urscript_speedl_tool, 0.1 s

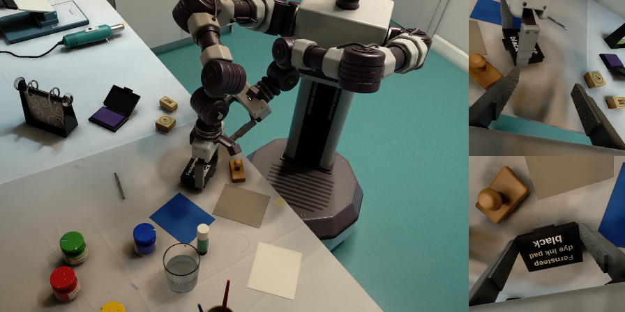R -4 963 846, 1 100 0, -33 0 -94, 97. L 31 924 968, -72 54 -44, -59 -13 80, 84. Camera 1755, 5 73 68, 100 -7 0

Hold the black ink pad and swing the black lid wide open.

speedl(in_tool([-0.126, 0.005, 0.007, 0.01, -0.01, 0.98]), a=5) # right
rq_move(38) # right
speedl(in_tool([-0.001, -0.001, 0.018, 0.00, 0.00, 0.00]), a=5) # left
rq_move(49) # left
